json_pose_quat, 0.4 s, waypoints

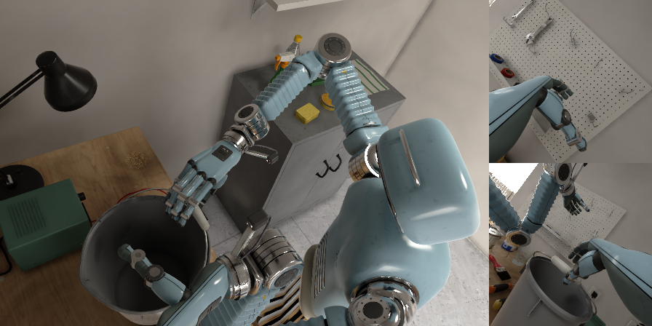R 431 6 340, 15 42 -90, 35 83 44, 61, tips 16 75 127, 25 155 127, 7 151 127, -11 155 122, -28 156 103. L 488 309 584, 99 -16 -2, -16 -98 -10, 108, tips 16 -23 126, 25 -155 127, 7 -155 127, -11 -156 122, -28 -156 103. Camera 379 428 1048, -3 -64 -77, -96 -20 20
{"right": {"position": [0.431, 0.006, 0.340], "rotation": [0.035, 0.190, 0.955, 0.226], "gripper": 0.061, "thumb": [0.016, 0.075, 0.127], "index": [0.025, 0.155, 0.127], "middle": [0.007, 0.151, 0.127], "ring": [-0.011, 0.155, 0.122], "little": [-0.028, 0.156, 0.103]}, "left": {"position": [0.488, 0.309, 0.584], "rotation": [0.022, 0.707, -0.091, 0.701], "gripper": 0.108, "thumb": [0.016, -0.023, 0.126], "index": [0.025, -0.155, 0.127], "middle": [0.007, -0.155, 0.127], "ring": [-0.011, -0.156, 0.122], "little": [-0.028, -0.156, 0.103]}}

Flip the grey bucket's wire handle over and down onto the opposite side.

{"right": {"position": [0.455, 0.030, 0.375], "rotation": [0.039, 0.200, 0.957, 0.208], "thumb": [0.014, 0.077, 0.127], "little": [-0.029, 0.158, 0.101]}, "left": {"rotation": [0.023, 0.707, -0.091, 0.701]}}
